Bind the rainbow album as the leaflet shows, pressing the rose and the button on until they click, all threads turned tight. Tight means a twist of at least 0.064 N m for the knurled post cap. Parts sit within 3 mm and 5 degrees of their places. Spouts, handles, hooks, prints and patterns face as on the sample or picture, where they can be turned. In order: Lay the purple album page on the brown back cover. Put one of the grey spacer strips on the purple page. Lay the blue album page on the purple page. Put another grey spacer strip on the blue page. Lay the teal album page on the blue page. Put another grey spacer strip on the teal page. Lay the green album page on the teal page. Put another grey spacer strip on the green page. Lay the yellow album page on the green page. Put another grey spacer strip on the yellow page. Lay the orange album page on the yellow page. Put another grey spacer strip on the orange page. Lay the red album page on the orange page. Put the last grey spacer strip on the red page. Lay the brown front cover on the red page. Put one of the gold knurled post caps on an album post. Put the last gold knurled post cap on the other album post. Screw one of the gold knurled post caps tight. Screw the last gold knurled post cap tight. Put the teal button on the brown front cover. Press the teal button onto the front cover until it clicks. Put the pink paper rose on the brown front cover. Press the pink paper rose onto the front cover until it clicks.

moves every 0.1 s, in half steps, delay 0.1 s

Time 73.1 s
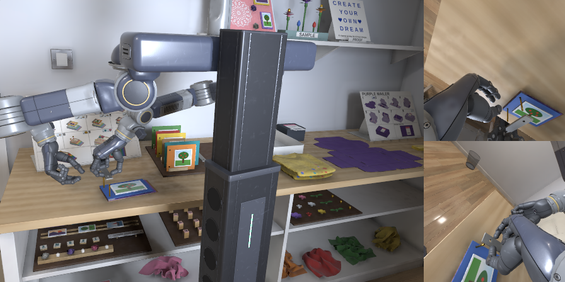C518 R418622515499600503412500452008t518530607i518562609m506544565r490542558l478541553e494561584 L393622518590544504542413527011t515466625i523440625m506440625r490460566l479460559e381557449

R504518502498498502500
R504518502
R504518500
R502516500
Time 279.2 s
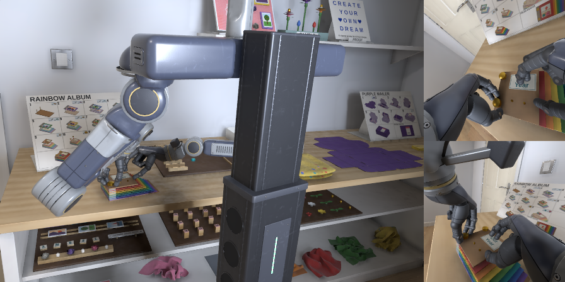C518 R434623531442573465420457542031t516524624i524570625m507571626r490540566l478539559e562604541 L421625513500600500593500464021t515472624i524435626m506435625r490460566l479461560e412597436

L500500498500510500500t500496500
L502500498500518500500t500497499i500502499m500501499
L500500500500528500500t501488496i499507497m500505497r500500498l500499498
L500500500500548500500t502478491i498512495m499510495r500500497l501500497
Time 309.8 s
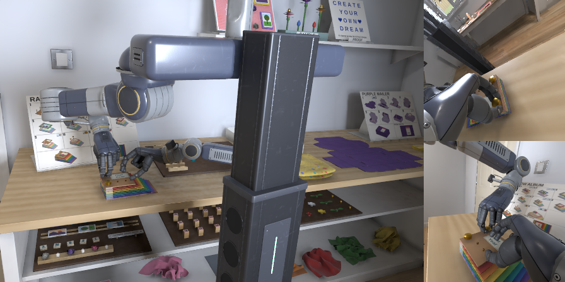C518 R432623529439574470424457548029t516525624i523569625m506569625r490540566l478539560e560610528 L410625531500600500441500581015t516468624i524439625m506437625r490457556l478458551e396556482

L504496500500460500500t499504500i500495500m500496500
L502492498500440500500t499507500i500493500m500495500r500502504l500501501
L500488498500416500500t499505500r500501504l501502505e478518436
L500486498500396500500r500502507l500502504e474518412
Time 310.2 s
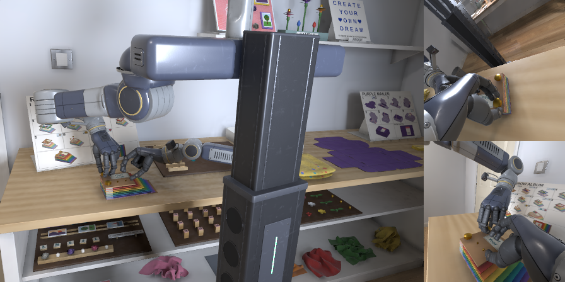C518 R432623529439574470424457548029t516525624i523569625m506569625r490540566l478539560e560611528 L411624531499600500420500561024t515473624i524434625m506433625r490458557l478458551e394557477

L500488498502390500500l501501506e476518396
L502492498502388500500r500501505e486522387
L502496498500388500500r500500502l501500504e496522388
L502498498500390500500r500500502l500500502
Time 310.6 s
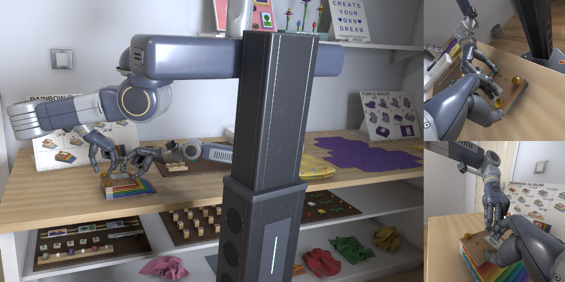C518 R432623529439574470424457548029t516525624i523569625m506569625r490540566l478539560e561610528 L410622531499600500401499483029t515476624i524431625m506431625r490460564l479461557e389561455

L502500500502394500500e507504405
L502500500502402500500
L502498500500414500500
L502498500500422500500
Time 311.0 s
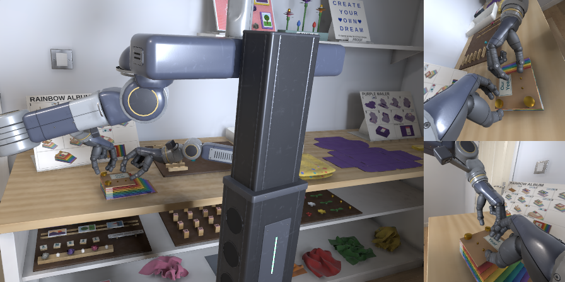C518 R432623529439574470424457548029t516525624i523569625m506569625r490540566l478539560e561610528 L410622530499600499451499413029t515476624i524431625m506431625r490460566l479461559e390561432

L502500500502428500500e506502477
L504500500502430500500
L502500500500426500500
L500500500500422500500
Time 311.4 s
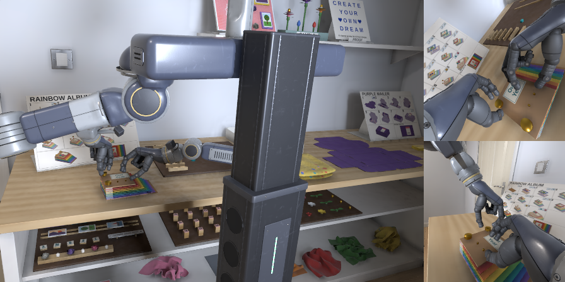C518 R432623529439574470424457548029t516525624i523569625m506569625r490540566l478539560e560610528 L411622530500600499504499400029t515476624i524431625m506431625r490460566l479461559e392565429

L500502502500414500500
L498506502500408502500
L498510502500404502500e527568578
L500512500500400500500e529558594
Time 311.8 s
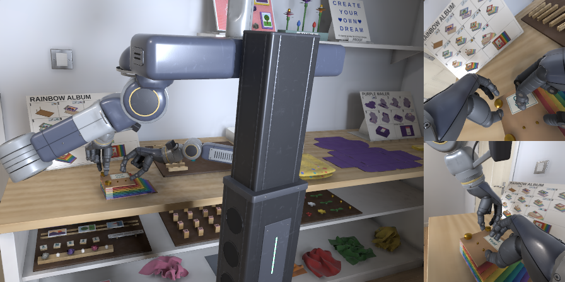C518 R432623529439574470424457548029t516525624i523569625m506569625r490540566l478539560e560610528 L411622531500600500565500424029t515476624i524431625m506431625r490460566l479461559e398581440

L502512498498410500500e530546592
L502510498496430502500e529532574
L500506498498454502500e519518549
hold
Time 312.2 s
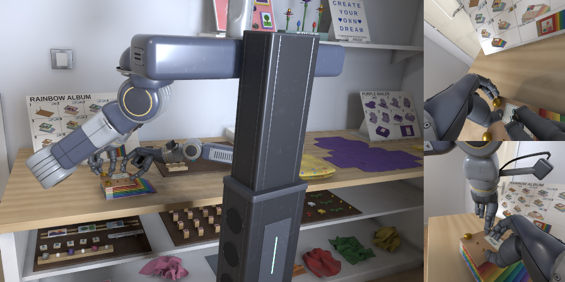C518 R432623529439574470424457548029t516525624i523569625m506569625r490540566l478539560e560610528 L411625531500600500597500474029t515476624i524431625m506431625r490460566l479461559e404589455

Rt492488501 L500500498498496500500
hold
L502500500
hold
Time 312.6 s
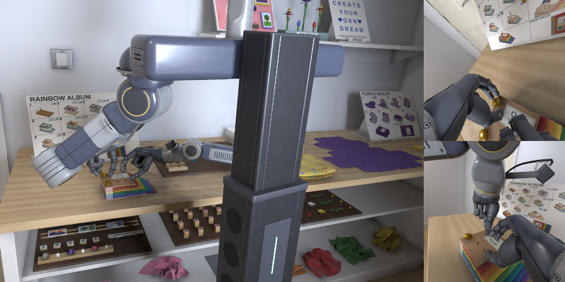C518 R432623529439574470424457548029t516525624i523569625m506569625r490540566l478539560e560610528 L411625531500600500598500479029t515476624i524431625m506431625r490460566l479461559e404589456

L500500500500502500500t500495500i500504500m501504500
L500500500500504500500
L500498500500506500500t500495500i500504500
L500498500500506500500t500496500i500504500m500504500
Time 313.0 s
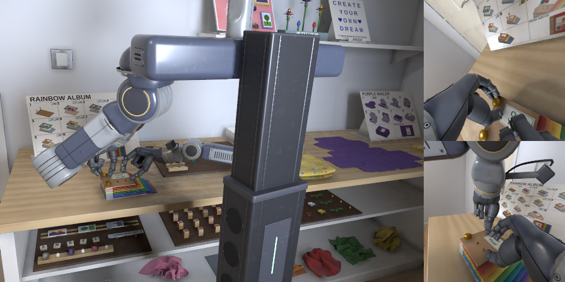C518 R432623529439574470424457548029t516525624i523569625m506569625r490540566l478539560e560610528 L411625531500600500597500477022t515472624i524435625m507435625r490460566l479461559e404589455

Rt492487500 L500500500500512500500t500496500i500504500m500504500
L502500498500522500500t500499500i500499500m500499500
L500500498500536500500t501491497i499503499m499502499r500500499l500500499
L500500500500556500500t502480493i498508497m499508496r500500497l500500497e479474444
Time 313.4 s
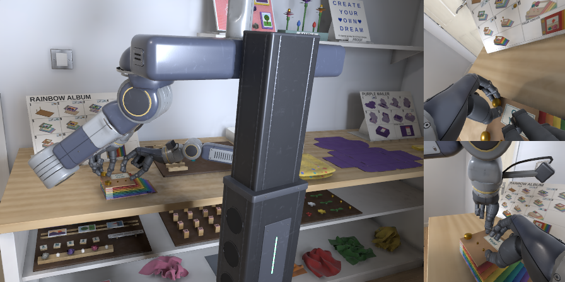C518 R432623529439574470424457548029t516525624i523569625m506569625r490540566l478539560e560611528 L411625531500600500593500464017t515469624i524437625m507437625r490460566l479461559e402587450

L500498500500570500500t503471487i498514495m499513494
Rt492488501 L498498498500578500500r500500497l501499497e475454424
L498498500502580500500m500512495r500500497l501499498
L498496500502576498500t501474489i498512496l501499498e475438446
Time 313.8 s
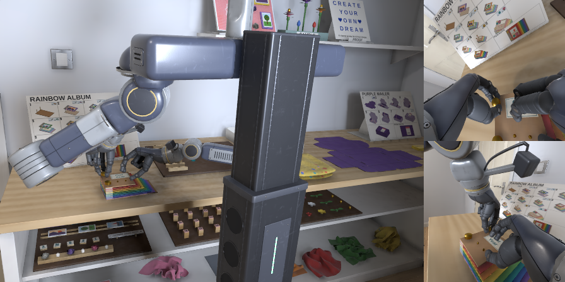C518 R432623529439574470424457548029t516525624i523569625m506569625r490540566l478539560e560610528 L411625531499600499567500426011t517465623i523440624m506439624r490460563l479460556e398581439

L498496500500568498500r500500497l500500498
L500498502500562500500l500500498
L500498502502558500500t501476489i498511496m500511495r500499497l500500498e477434492
L500498500502556498500t500477491i498510497m500510496l500499498
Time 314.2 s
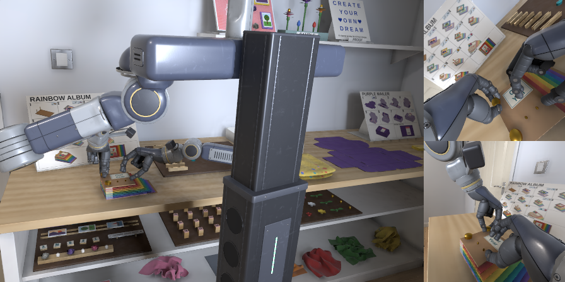C518 R432623529439574470424457548029t516525624i523569625m506569625r490540566l478539560e560610528 L411625531499600499520499402011t517465623i524440624m506439624r490460559l479460554e393568430

L500498502500554498500t500479491i498509497m500509496r500499498
L500498502500554500500t500480492l500499499
L500498502500558500500t499481493i499508497m499508497r499499499l500499499
L500498502500562500500
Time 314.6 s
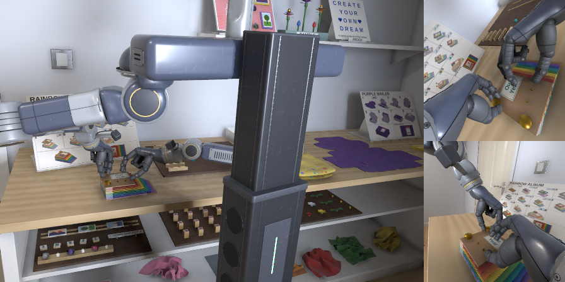C518 R432623529439574470424457548029t515525624i523569625m506569625r490540566l478539560e560610528 L410625530500600499478499402011t517465623i523440625m506439624r490459557l478459552e389556432

L502498502500566500500t499481493r499499499
L502498502500572500500t499482493r500499499
L502498502500580500500
L502498502500586498500t499481493e497506575
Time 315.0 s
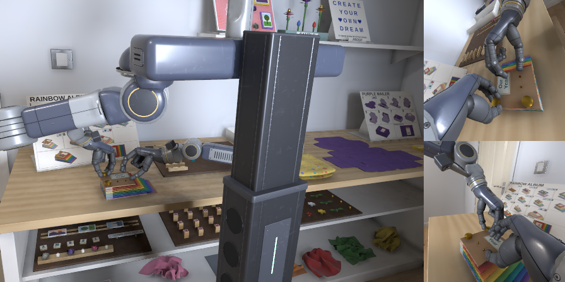C518 R432623529439574470424457548029t515525624i523569625m506569625r490540566l478539560e560610528 L410625531499600500428499430011t516466623i524440624m505439624r490458556l478458551e389562441

L502498502500592498500t499479491i498509497m500508496r500499500
L504498502498598500500e503488602
L504498502498602502500
L504498502498606500500t499477491i498510497m500510496e518476611
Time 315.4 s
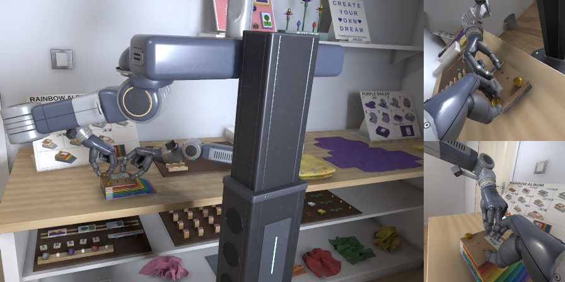C518 R432623529439574470424457548029t515525624i523569625m506569625r490540566l478539560e560610528 L410625531500600500401500484011t516465623i524440624m505439624r490457556l478458551e389560456

L506496499498606500500t499476490i498511496
Rt493488501 L506496499498602500500
L506496499498586500500t499477491i498510496e526482570
L506496497498566502500t499479492i498509497m501509496
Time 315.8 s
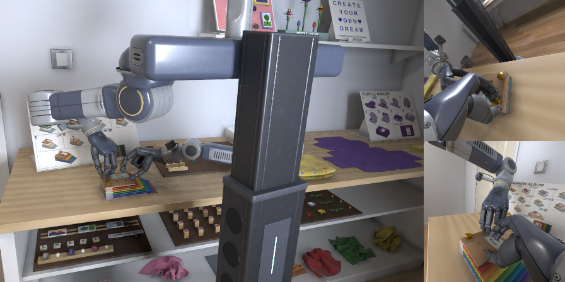C518 R432623529439574470424457548029t515525624i523569625m506569625r490540566l478539560e560611528 L410625531500600501424500565011t516465623i524440624m505439624r490457556l478458551e395555480

L506496497498544502500t499481492i498508497m501508496
L504496498498520500500t498482493i498507497m500507497
Lt498483494i498506498m500506498
Lm500507497
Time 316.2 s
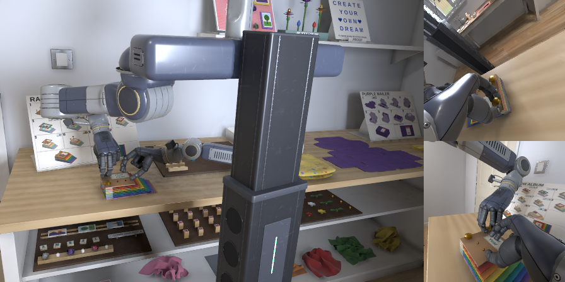C518 R432623529439574470424457548029t516525624i523569625m506569625r490540566l478539560e560611528 L410625531500600501443500582011t515466623i524440624m506439624r490457556l478458551e396554483

Lt499482493i499508497m500508496
L506498497t499490497i499504499m500504498
L506498497498498502500t500499500i500501500m499500500
L504498498498492502500t500501500i500498500m500498500
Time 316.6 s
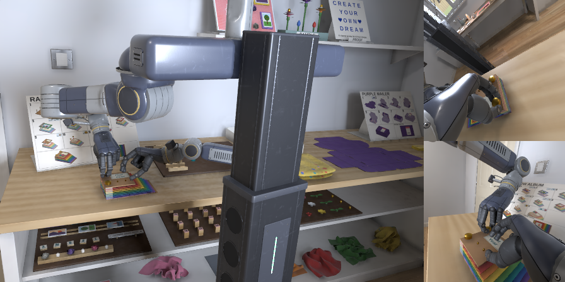C518 R432623529439574470424457548029t515525624i523569625m506569625r490540566l478539560e560611528 L410625531500600500443500582012t515466624i524439625m506439624r490457556l478458551e396554483

L504498498498486500500t500502500i500497500m500497500
L504496498500472500500t500503500i500496500m500496500e493502487
L502494498500452500500t500506499i500494500m500495500r500501502l500501501
L500490496500432500500t500507500m500496501r500500504l501502505
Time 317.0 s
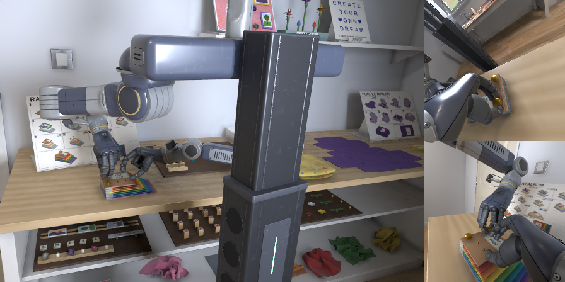C518 R432623529439574470424457548029t516525624i523569625m506569625r490540566l478539560e560610528 L411624531500600500430500571020t515470624i524436625m506435624r490457556l478458551e395555480

L500488496500410500500t500505500r500501504l500501503e473514428
L500490496500398500500l501502505e473514408
Rt493487501 L500492498500394500500m500499500r500503504l500501504e479516400
L502494498500394500500r500502504e486516393
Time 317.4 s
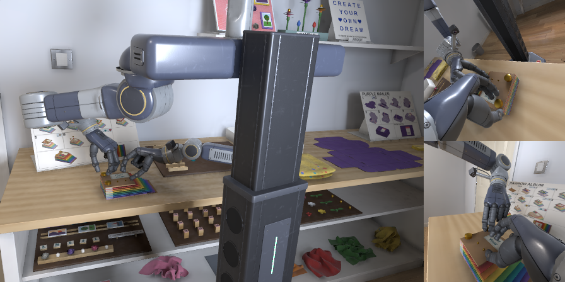C518 R432623529439574470424457548029t516525624i523569625m506569625r490540566l478539560e561610528 L410622531500600500400500509029t515476624i524431625m506432625r490458561l478460556e389558460

L502496498500396500500r500501505
L502498498500398500500r500500502l501500501e499502404
L502498500500402500500r500500502
L502500500502412500500
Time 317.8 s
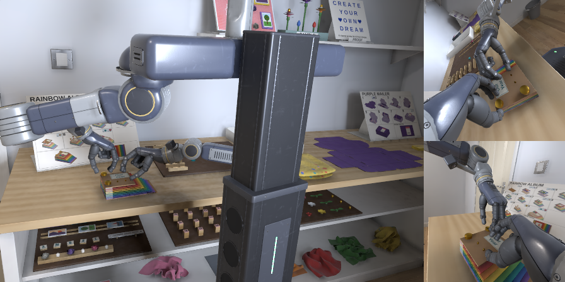C518 R432623529439574470424457548029t516525624i523569625m506569625r490540566l478539560e561610528 L410622531500600499418499443030t515476624i524431625m506431625r490460565l478460559e388559443

L502500500502420500500l500500501e500468454
L502500498500426500500e497464472
L502498500500432500500e501484484
L504498500500434500500
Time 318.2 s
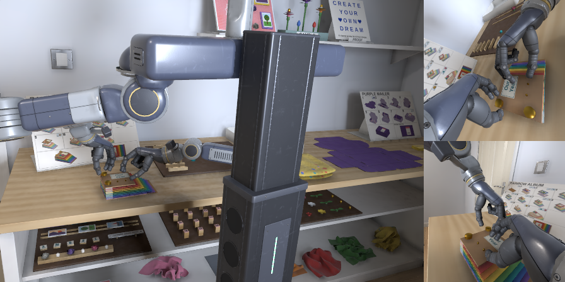C518 R432623529439574470424457548029t516525624i523569625m506569625r490540566l478539560e560610528 L410622530500600499474499404030t515476624i524431625m506431625r490460566l479461560e389553432

L502500500500434500500
L500500502500434500500
L500500502500430500500
L500502502500424502500
